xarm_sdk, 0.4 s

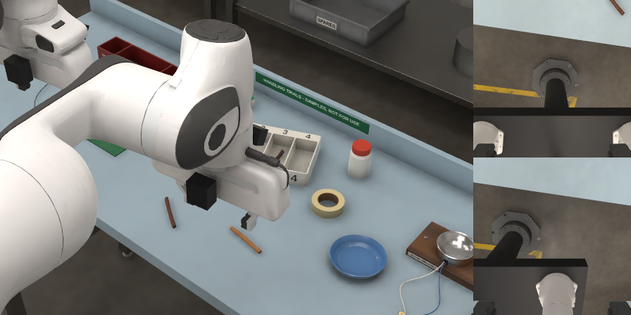R 430 -340 278, 0 0 -100, 0 -100 0, 80. L 484 30 302, 0 0 -100, 0 -100 0, 80. Camera -200 -767 1014, 64 41 -65, 53 -85 0
right.set_servo_cartesian([430.4, -339.8, 277.5, -180.0, 0.0, 0.0])
right.set_gripper_position(850)
left.set_servo_cartesian([484.2, 29.9, 301.6, 180.0, 0.0, 0.0])
left.set_gripper_position(850)

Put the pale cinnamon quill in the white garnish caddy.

right.set_servo_cartesian([448.3, -330.7, 268.5, -179.7, 0.4, 4.0])
right.set_gripper_position(425)
